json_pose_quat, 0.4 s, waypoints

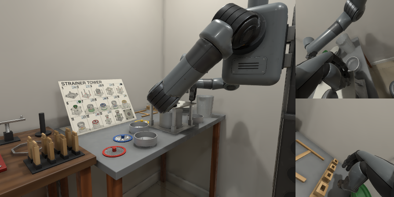R 698 -375 106, 24 -4 -97, 96 -12 24, 38, tips 16 20 123, 26 74 125, 6 74 125, -13 40 66. L 342 -132 168, 0 3 -100, -29 96 3, 22, tips 17 -29 123, 25 -66 125, 6 -67 124, -13 -42 56. Base. Camera -35 775 312, 60 -79 -15, -80 -61 0
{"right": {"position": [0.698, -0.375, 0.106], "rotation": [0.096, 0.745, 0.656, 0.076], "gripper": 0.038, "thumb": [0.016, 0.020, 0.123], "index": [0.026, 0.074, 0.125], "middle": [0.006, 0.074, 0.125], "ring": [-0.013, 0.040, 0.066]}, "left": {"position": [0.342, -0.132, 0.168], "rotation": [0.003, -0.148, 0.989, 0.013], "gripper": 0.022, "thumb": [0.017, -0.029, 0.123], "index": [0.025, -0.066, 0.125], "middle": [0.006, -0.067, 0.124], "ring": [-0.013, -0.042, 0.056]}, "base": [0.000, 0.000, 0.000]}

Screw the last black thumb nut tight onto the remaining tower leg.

{"right": {"gripper": 0.037, "thumb": [0.016, 0.019, 0.123]}, "left": {"position": [0.344, -0.135, 0.164], "gripper": 0.007, "thumb": [0.018, -0.042, 0.119], "index": [0.025, -0.061, 0.122], "middle": [0.006, -0.060, 0.121], "ring": [-0.013, -0.041, 0.057]}}
